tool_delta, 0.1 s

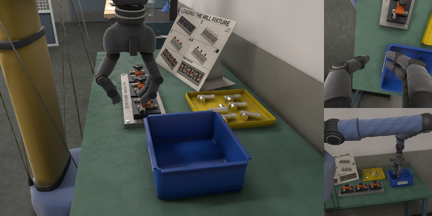R -76 279 582, -6 99 10, 97 4 26, 43, tips 0 -33 176, 15 32 178, -15 32 178. Base. Camera 456, 0 47 88, 100 0 0

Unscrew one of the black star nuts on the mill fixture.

R520506508500501506501t500500500i500500500m500500500 B500500500
